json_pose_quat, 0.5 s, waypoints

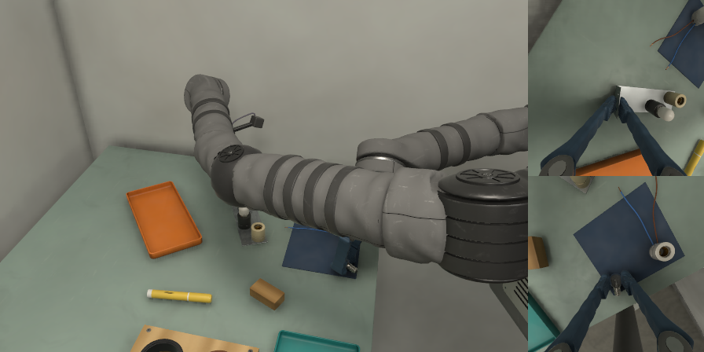R 333 284 20, 10 14 -99, 69 -72 -3, 21. L 581 464 20, -21 -21 -96, -98 0 21, 1. Camera -326 551 733, 80 -13 -59, -17 -99 -1
{"right": {"position": [0.333, 0.284, 0.020], "rotation": [0.047, -0.925, -0.371, -0.072], "gripper": 0.021}, "left": {"position": [0.581, 0.464, 0.020], "rotation": [0.149, 0.707, -0.691, -0.002], "gripper": 0.001}}

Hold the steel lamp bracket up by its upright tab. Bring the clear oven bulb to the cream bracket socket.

{"right": {"position": [0.337, 0.287, 0.077], "gripper": 0.016}, "left": {"position": [0.580, 0.464, 0.037], "rotation": [0.151, 0.706, -0.692, 0.001], "gripper": 0.000}}
